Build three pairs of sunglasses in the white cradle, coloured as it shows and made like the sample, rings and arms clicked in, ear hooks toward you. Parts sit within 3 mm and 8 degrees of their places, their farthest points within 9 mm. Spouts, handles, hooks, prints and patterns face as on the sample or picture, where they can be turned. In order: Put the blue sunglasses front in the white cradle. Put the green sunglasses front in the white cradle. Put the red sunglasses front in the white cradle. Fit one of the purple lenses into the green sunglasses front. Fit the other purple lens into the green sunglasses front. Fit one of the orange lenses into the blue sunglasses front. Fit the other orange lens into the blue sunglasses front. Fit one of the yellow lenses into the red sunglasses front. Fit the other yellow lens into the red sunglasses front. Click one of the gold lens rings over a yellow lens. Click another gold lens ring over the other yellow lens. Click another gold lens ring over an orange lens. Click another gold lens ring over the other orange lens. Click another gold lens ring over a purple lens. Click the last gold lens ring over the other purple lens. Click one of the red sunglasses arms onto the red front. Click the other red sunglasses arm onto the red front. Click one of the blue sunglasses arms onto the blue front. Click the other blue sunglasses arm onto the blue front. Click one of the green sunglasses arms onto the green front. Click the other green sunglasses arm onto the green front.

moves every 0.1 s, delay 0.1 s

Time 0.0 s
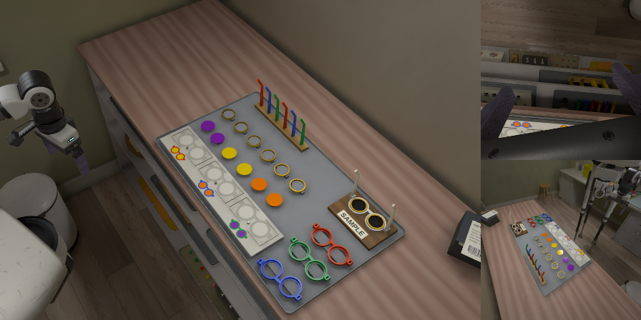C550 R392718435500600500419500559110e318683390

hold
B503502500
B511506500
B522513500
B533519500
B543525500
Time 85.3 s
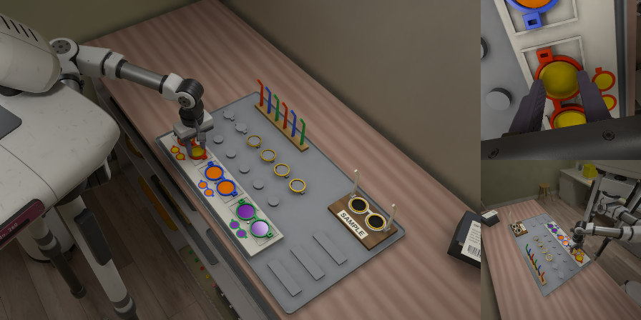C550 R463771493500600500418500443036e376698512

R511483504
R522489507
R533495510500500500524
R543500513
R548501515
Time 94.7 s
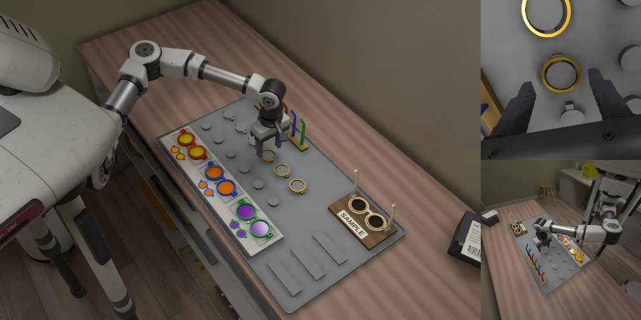C550 R519771492500600500418500443061e433701513

hold
hold
R500506500
R499511500
R499513500
R500509500
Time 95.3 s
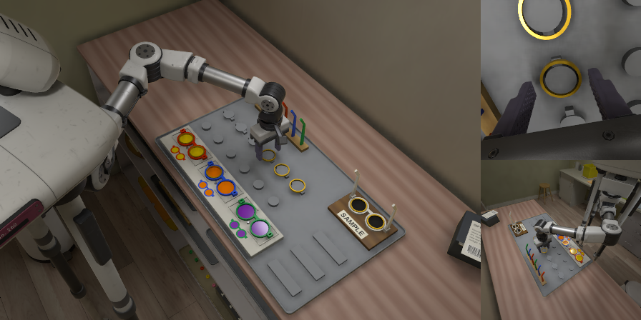C550 R519774491500600500418500443061e433703513

R500505500
hold
hold
R500500500500500500484
hold
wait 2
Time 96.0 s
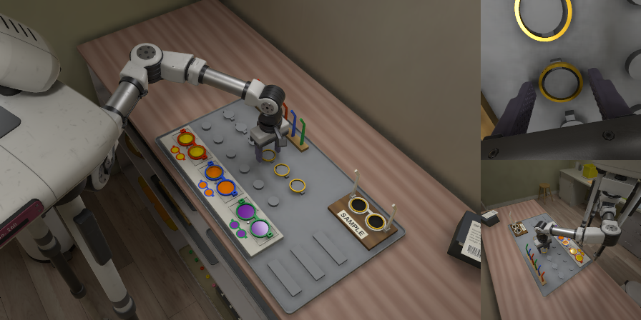C550 R519776492500600500418500443059e433704513

hold
hold
R500496500
R500490500
R497482497
R492475492
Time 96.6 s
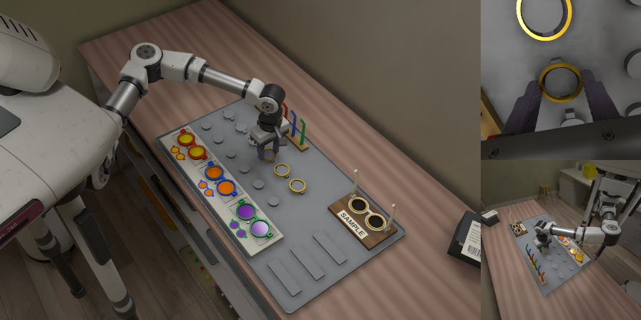C550 R519774492500600500418500443046e433703513

R483477482
R473486471
R465495464
R460499459e480496504
R458500458
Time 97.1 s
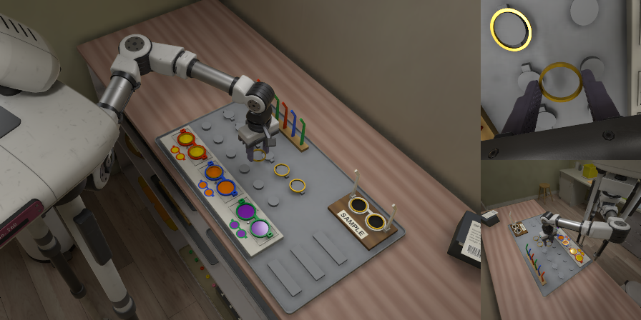C550 R509766481500600500418500443046e426696514

R459500458
R464501462
R471504469
R480507480
R490510490
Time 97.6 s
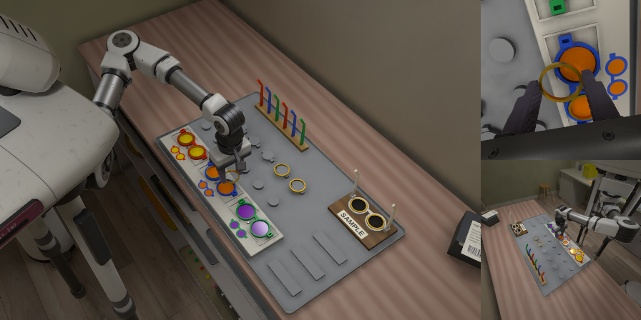C550 R490766461500600501418500443046e419694515

R497510496
hold
hold
hold
R500503500
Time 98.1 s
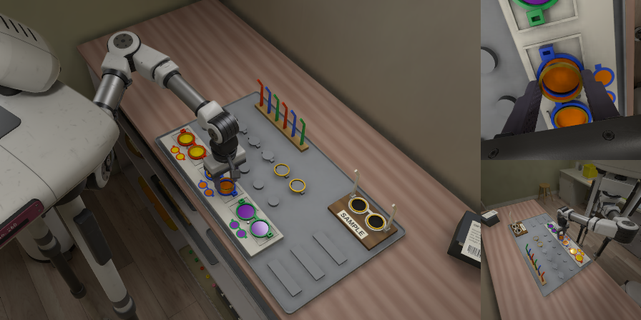C550 R487770458500600500418500443046e420695515

R500505501
R499506500
R499506500
R500506500
R500504500500500500506
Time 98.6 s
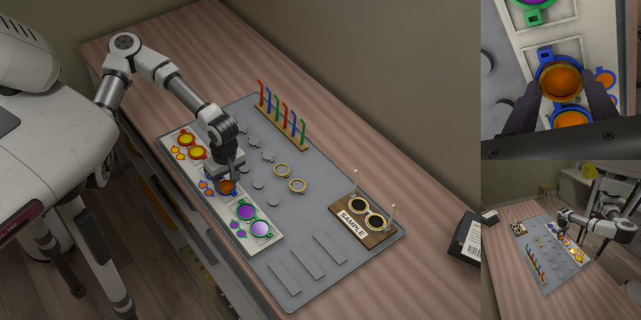C550 R487772458500600500418500443046e420696516

R500502500
hold
hold
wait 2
R500497500
R500494500500500500484
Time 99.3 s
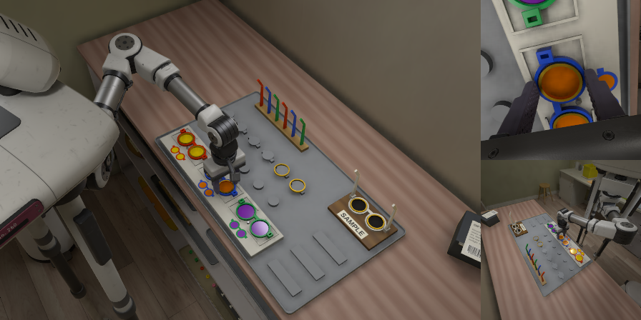C550 R487773458500600500418500443052e420697516

hold
hold
hold
hold
hold
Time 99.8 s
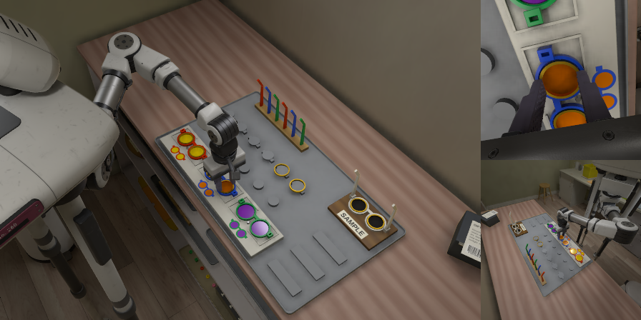C550 R487771458500600500418500443036e420696516

hold
R500503500
R500506500
R500509500
R500512500
R500514500
R500517500
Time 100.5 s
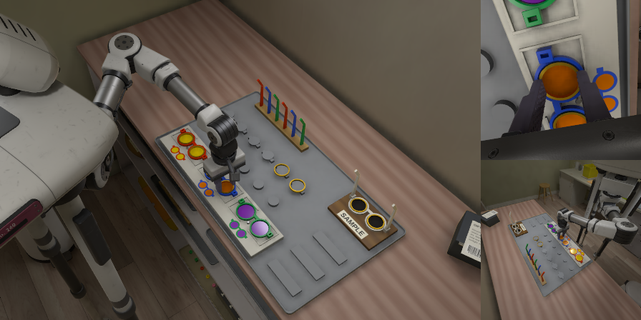C550 R487773458500600500418500443036e420697516

hold
hold
R500508500
R500498500
R500491500
R502484501
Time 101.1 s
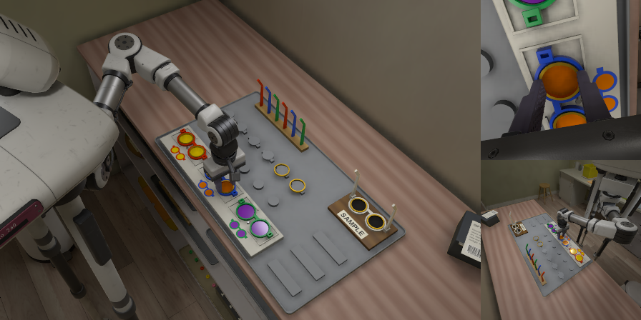C550 R487772458499600500418500443036e420697516

R507482503
R516484507500500500524
R530491513
R542497518
R549500521
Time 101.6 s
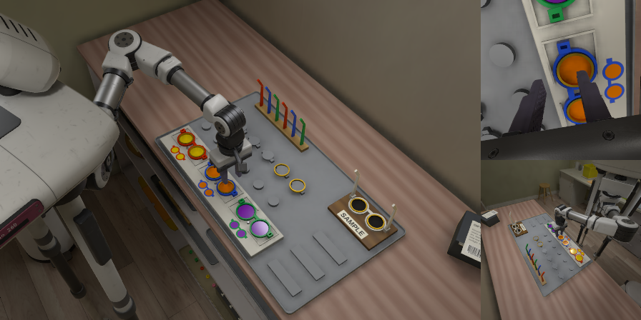C550 R493765461500600500418500443036e422694515

R553501523
R554501523
R552502522
R543507519
R533513514
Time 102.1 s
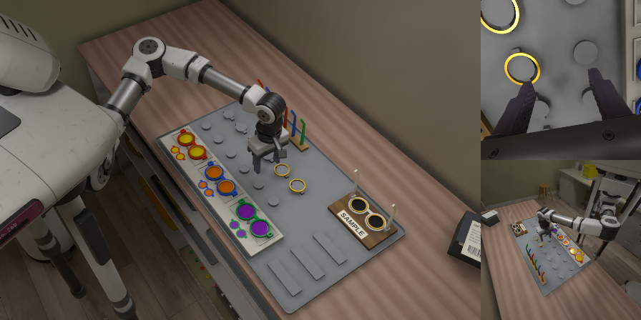C550 R520765473499600500418499443060e439697510

R519515508
R509514504
hold
R501503500
hold
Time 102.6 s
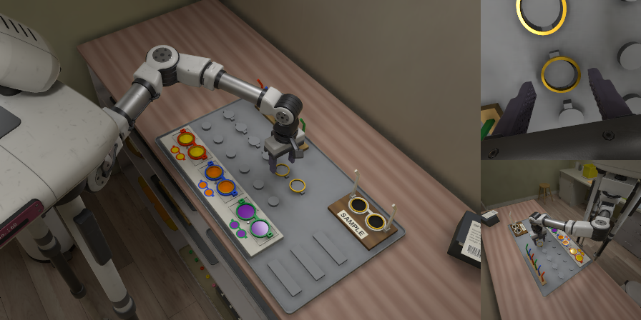C550 R529771477500600500418500443060e446702508

hold
hold
R499506500
R499511499
R500512499
R501509500
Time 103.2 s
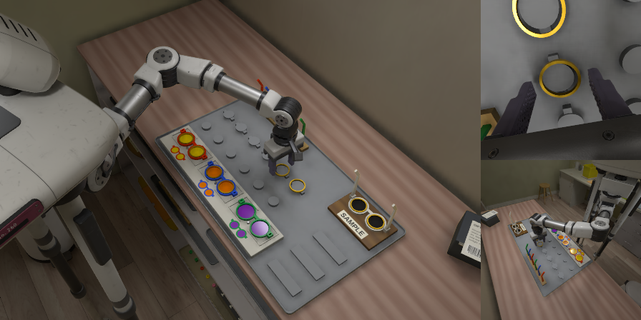C550 R529774476500600500418500443060e446703508

R500505500
hold
R500500500
R500500501500500500484
hold
R500500500
hold
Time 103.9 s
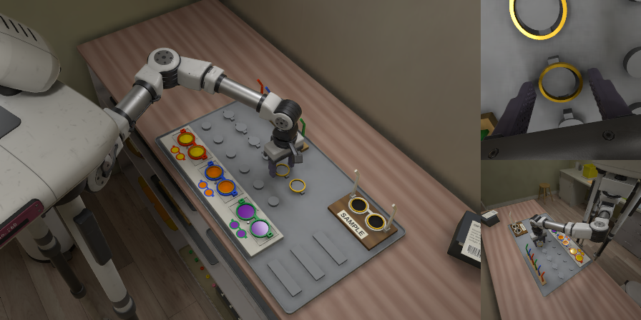C550 R529776477500600500418500443060e446704508

hold
hold
R500499500
R500495500
R499488499
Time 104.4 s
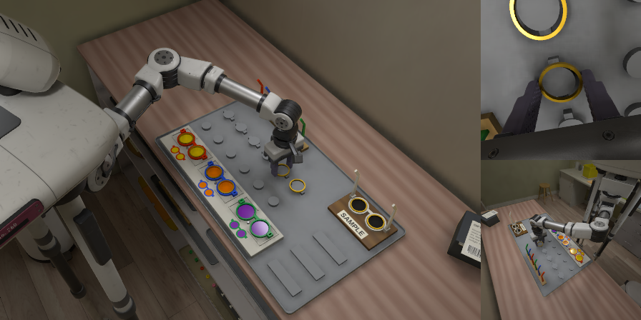C550 R529775476500600500418500443047e446704508

R497480496
R494475491
R487480481
R480489472
R474496463
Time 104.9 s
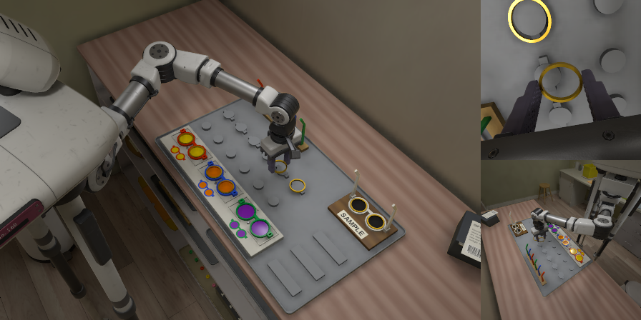C550 R525766471500600500418500443047e444699508

R472498458
R470499456
R470500457
R470501458e504498498
R472501461e506499497
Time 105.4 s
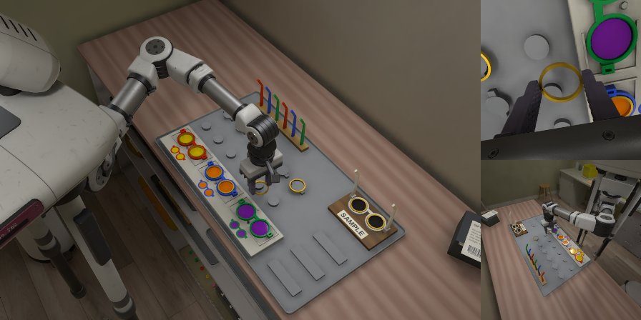C550 R511766450500600501418500443047e443695508

R478503468
R485507478
R492509488
R497510495
hold
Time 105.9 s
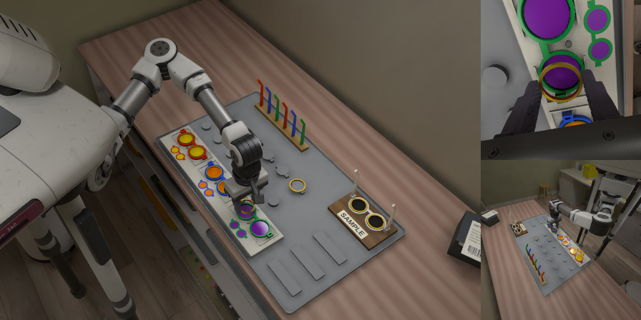C550 R502768438500600500418500443047e446695506

R500503500
hold
hold
R500502500
R500505500
R500507500
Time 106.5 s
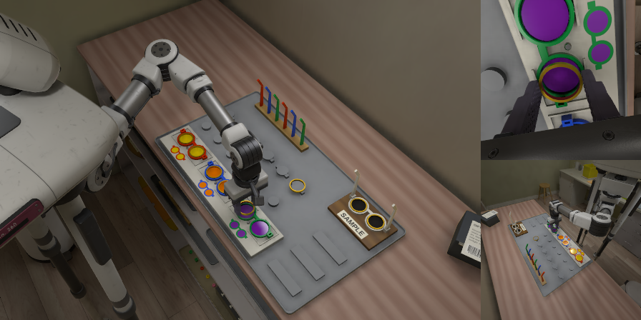C550 R502770437500600500418500443047e447696506

R500506500
R500505500
R499504500500500500505
hold
hold
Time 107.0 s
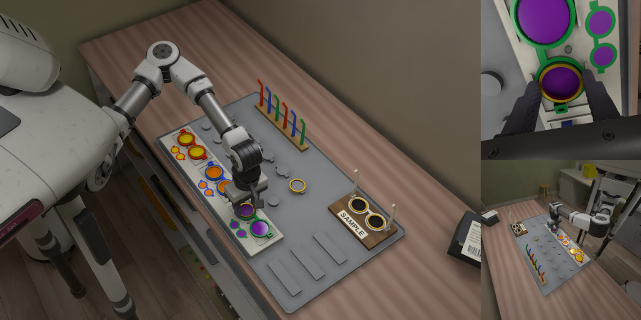C550 R502773437500600500418500443047e447697506

hold
hold
hold
R501497500
R501494500500500500484
R500495500
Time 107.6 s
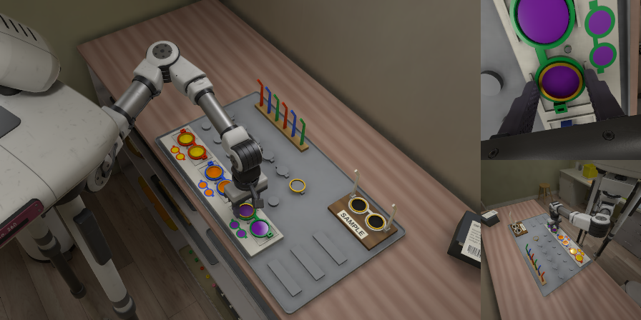C550 R502772437500600500418500443052e447697506

hold
hold
hold
R500503500
R500506500
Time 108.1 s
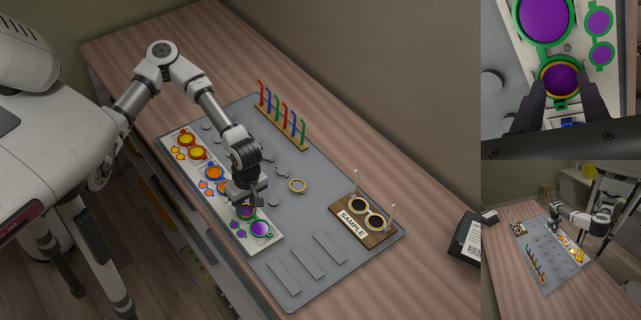C550 R502771437500600500418500443036e447696506

R500510500
R500512500
R500515500
R500517500
hold
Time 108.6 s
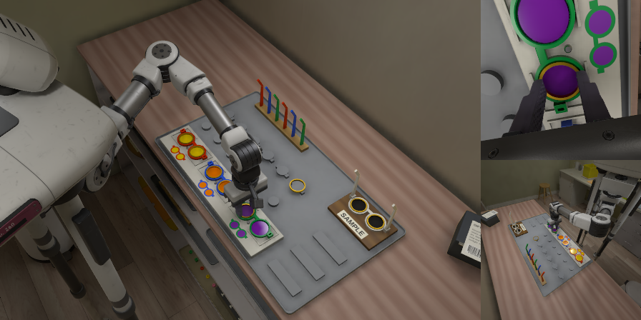C550 R502772437500600500418500443036e447697506

hold
R500508500
R500498500
R500491500
R501484501
R506482504
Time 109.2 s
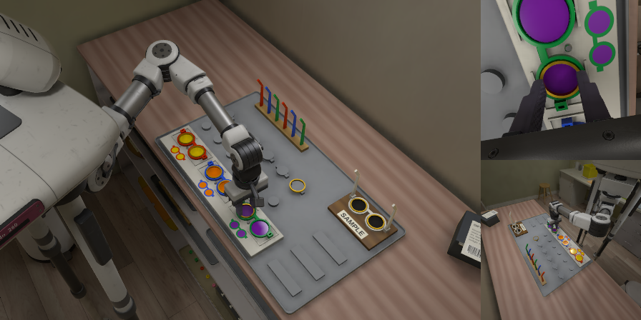C550 R502770437500600500418500443036e447696506

R514484509500500500525
R527491517
R538497524
R546501528
R549501530
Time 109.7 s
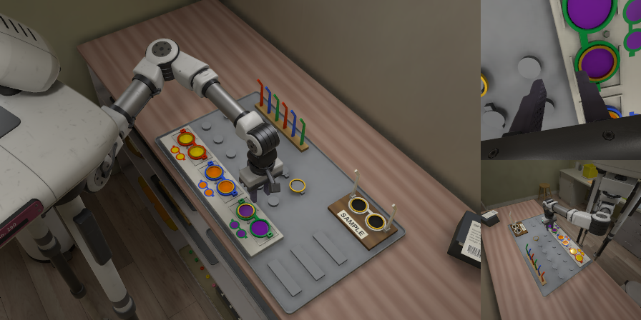C550 R514765445499600500418500443036e448695505

R550500531
R548502530
R540507525
R530513518
R517515511
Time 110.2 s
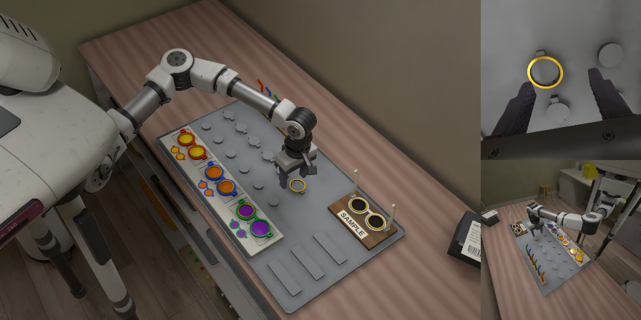C550 R537767460499600500418499443061e457699501

R508513505
R502508501
hold
hold
hold
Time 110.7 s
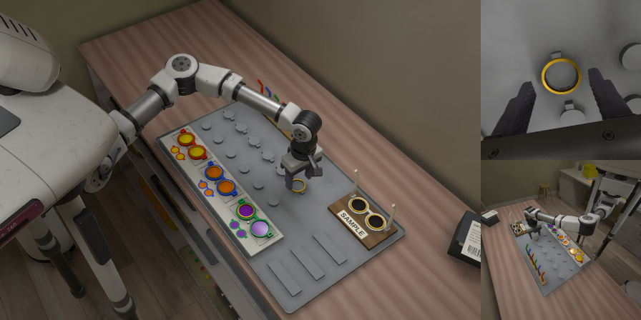C550 R540771461500600500418500443061e459702499

R500506500
R499512500
R499513500
R500509500
R500505500
hold
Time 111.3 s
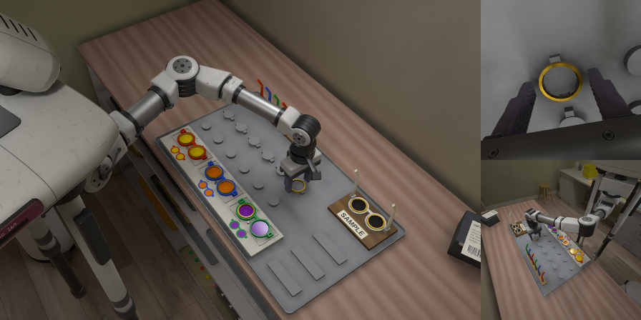C550 R540775462500600500418500443061e460704500

hold
R500500500500500500484
hold
hold
hold
R500499500
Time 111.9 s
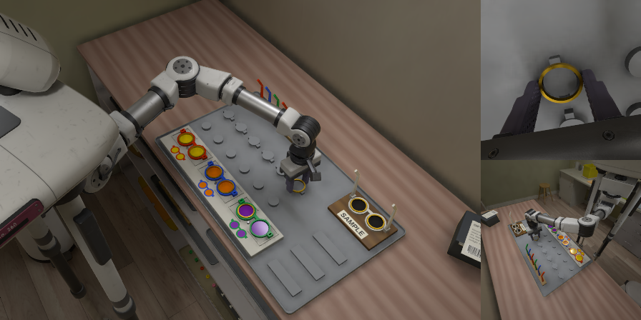C550 R540776462500600500418500443047e460705500

R500494500
R500488499
R497480496
R494476491
R486480482
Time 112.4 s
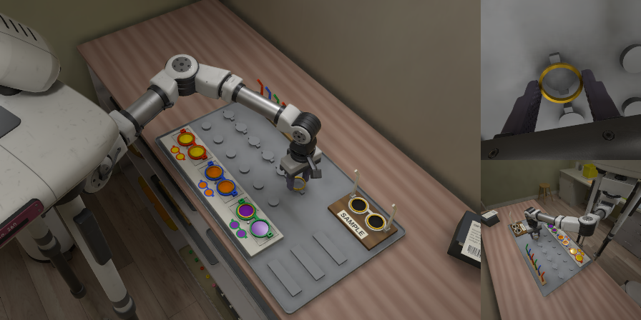C550 R540771461500600500418500443047e459702500

R479488473
R473495465
R470499460
R468500457
R468500457
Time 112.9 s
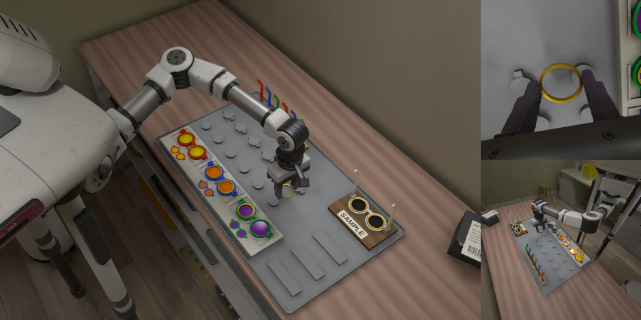C550 R529766446500600500418500443047e457697500

R470500459
R472501462
R477503470
R483507478
R491509489
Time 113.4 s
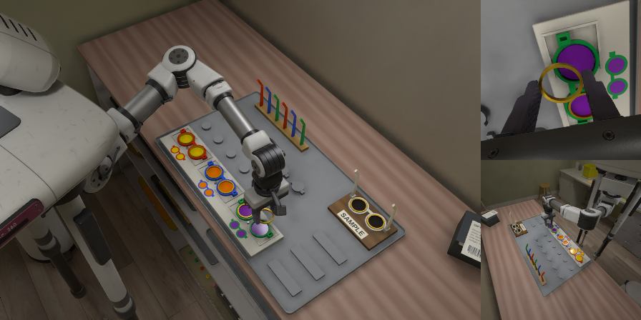C550 R514766427500600500418500443047e460694497

R497510495
R500506499
hold
hold
R500503500
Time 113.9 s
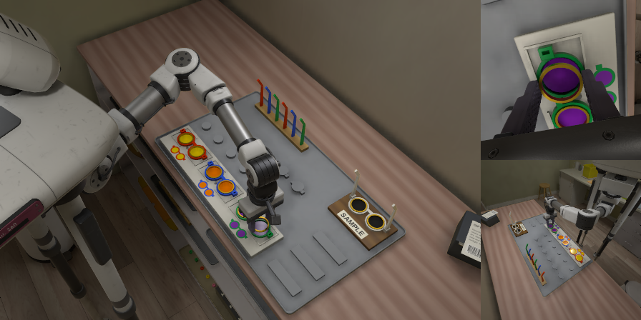C550 R512770424500600500418500443047e461695496

R500505500
R500506500
R500506500
R500505500
R501504500500500500505e500506502
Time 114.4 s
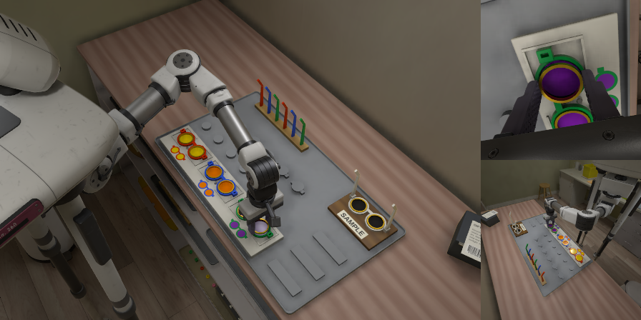C550 R512772424500600500418500443047e462697496

hold
hold
hold
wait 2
R500497500
R500494500500500500484
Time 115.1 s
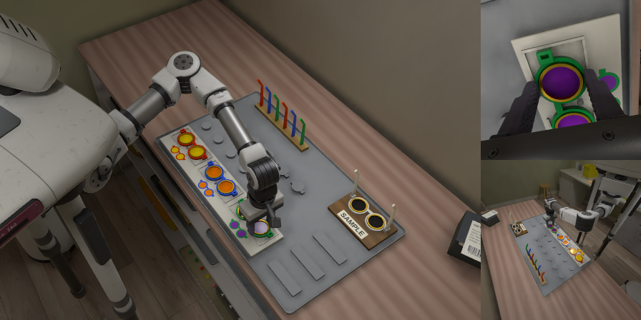C550 R512773424500600500418500443052e462698496

hold
hold
hold
hold
hold
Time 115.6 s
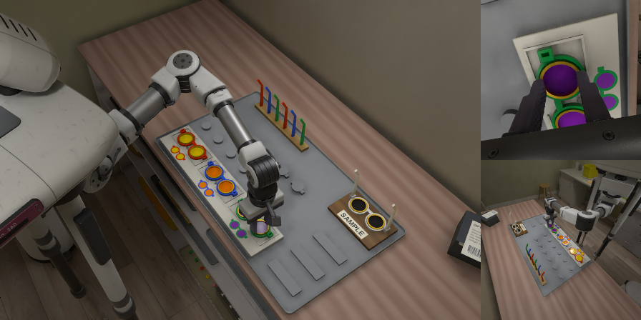C550 R512771424500600500418500443036e462697497

hold
R500503500
R500506500
R500510499
R500512499
R500515500
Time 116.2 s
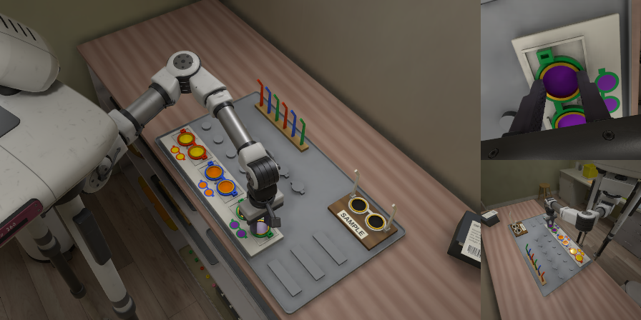C550 R512772424500600500418500443036e462698496

R500517500
hold
R500518500
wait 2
R500508500
R500499500
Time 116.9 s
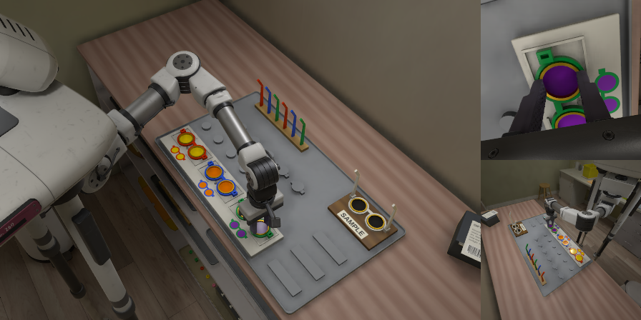C550 R512772424500600500418500443036e462698496

R500494500
R500490500
R500483501
R501477504500502500500
R503469510500505500500
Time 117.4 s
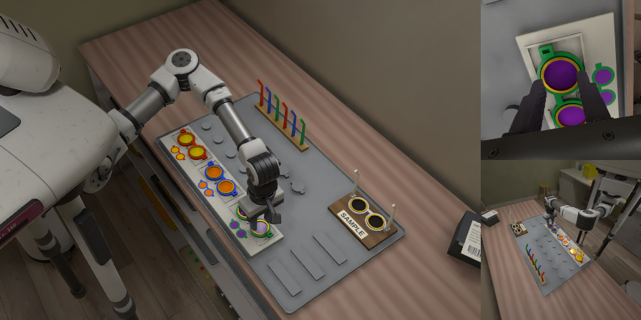C550 R512767424500600500418500443036e461696496

R504463518500508500483
R506459527500512500500
R507460533500515500500
R509463538500517500500
R509468540500518500500
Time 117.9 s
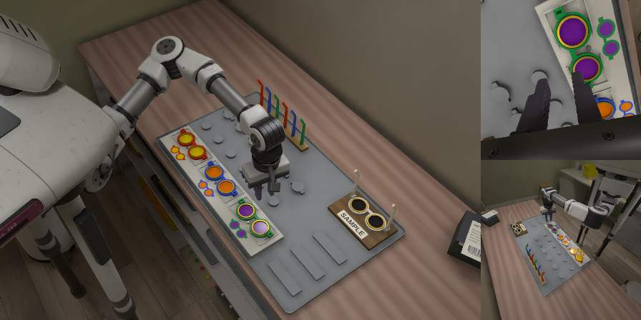C550 R514748436500600500408500460019e453689500

R509476541500519500500
R509484542501519500500
R509491542501519500500
R510497541500520500500
R510500541500520500500
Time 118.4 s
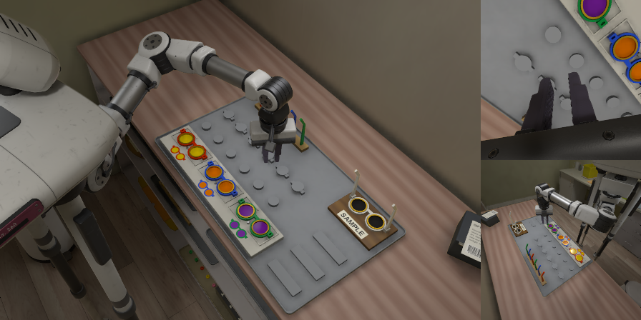C550 R519738457500600500400500493019e445689505

R509501541501519500500
R509500541501519500500
R509500541500519500500
R509500541500519500500
R509501541500519500500
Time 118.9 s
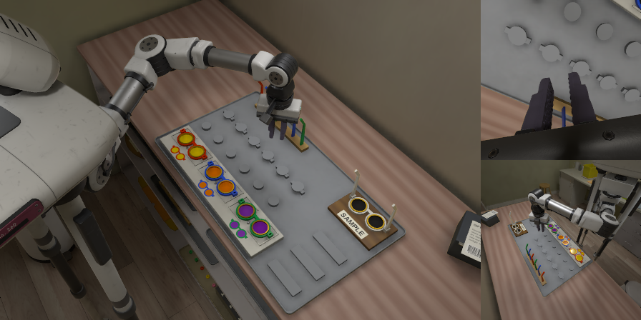C550 R523738476500600499403500523019e441694509

R510500541501520500500
R510500542501520500500
R509500541501519500500
R509501541500519499500
R509501540500519499500
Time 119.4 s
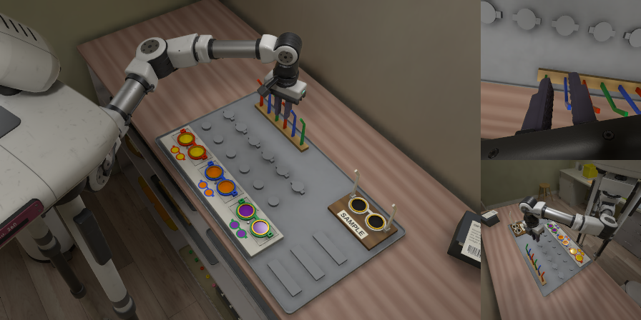C550 R529738499500600500418500557019e441696509

R509501540501519500500
R508501536501517500500
R507501530500515500500
R505504523500511500500
R504508516501507500500
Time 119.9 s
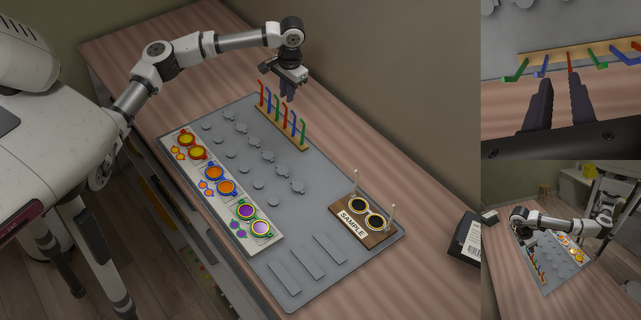C550 R532738518500600499439501579019e445698508

R502509508
R501507503
R500504500500501500500
hold
hold
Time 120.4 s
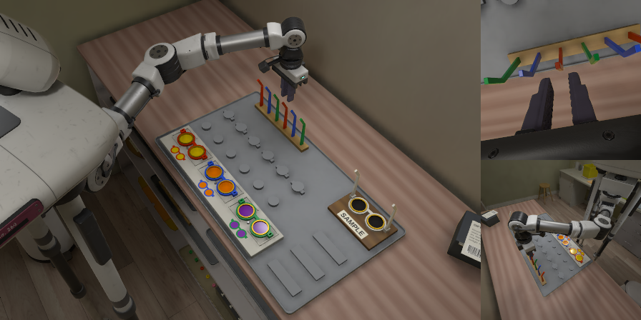C550 R533742521500600500443500582019e446699507

hold
R500514500
R500527500
R500533500
R501529500
R501526500
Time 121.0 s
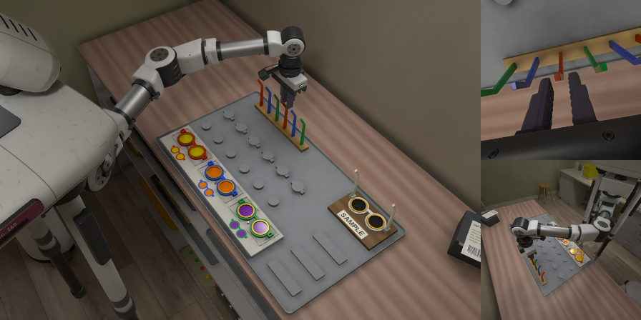C550 R533750521500600500443500582019e445703508

R500523500
R500518500
R500513500
R500507500
hold
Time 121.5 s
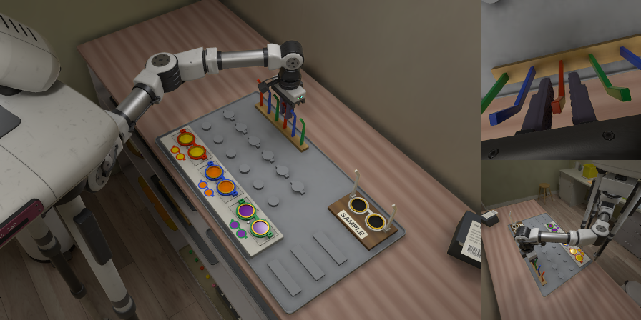C550 R534761521500600500443500582019e445709509

hold
R500500500499500500481
hold
R500500500500500500500
hold
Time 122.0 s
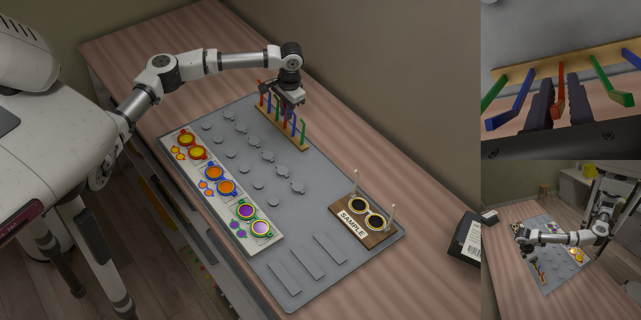C550 R533762521500600499443501582009e445709509

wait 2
R500499500
R500493500
R499486499
R495477497
R488472495
